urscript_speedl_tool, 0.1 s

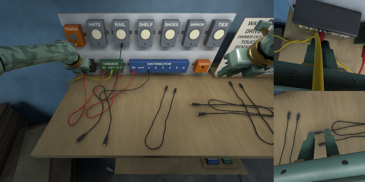R 312 262 351, -1 86 51, 100 1 0, 21. L -286 406 560, -1 85 53, 100 2 0, 12. Base. Head 0 45. Camera 470, 0 71 71, 100 0 0

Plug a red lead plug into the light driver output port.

speedl(in_tool([0.021, -0.083, 0.105, -0.11, -0.04, 0.19]), a=5) # right
rq_move(225) # right
speedl(in_tool([-0.017, -0.002, -0.010, 0.02, -0.04, 0.00]), a=5) # left
rq_move(199) # left
set_base([0.003, 0.000, -0.01])
set_head([0.00, 0.00])
